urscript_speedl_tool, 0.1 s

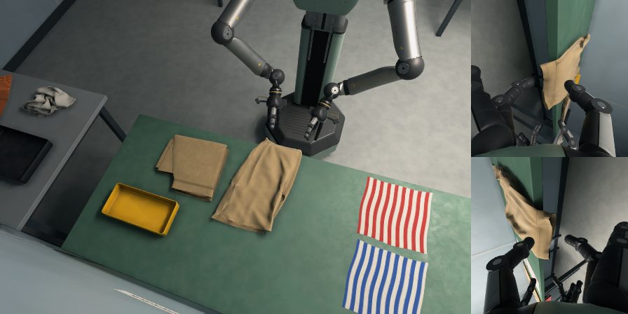R 56 1259 833, -13 55 -83, 8 84 54, 50, tips 0 -35 145, 23 100 131, 0 33 146, -23 103 129. L 218 1255 764, -50 45 -74, -27 -89 -37, 50, tips 0 34 145, 23 -102 129, 0 -33 146, -23 -102 129. Base. Camera 1280, -9 88 47, 100 10 0

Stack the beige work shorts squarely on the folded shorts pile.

speedl(in_tool([-0.019, 0.022, 0.042, 0.61, -0.02, 0.00]), a=5) # right
rq_move(153) # right
set_thumb([0.000, 0.000, 0.000]) # right
set_index([0.000, 0.000, 0.000]) # right
set_middle([0.000, 0.000, 0.000]) # right
set_ring([0.000, 0.000, 0.000]) # right
speedl(in_tool([-0.021, -0.049, 0.024, -0.39, 0.05, -0.04]), a=5) # left
rq_move(154) # left
set_thumb([0.000, 0.000, 0.000]) # left
set_index([0.000, 0.000, 0.000]) # left
set_middle([0.000, 0.000, 0.000]) # left
set_ring([0.000, 0.000, 0.000]) # left
set_base([0.000, 0.000, 0.00])
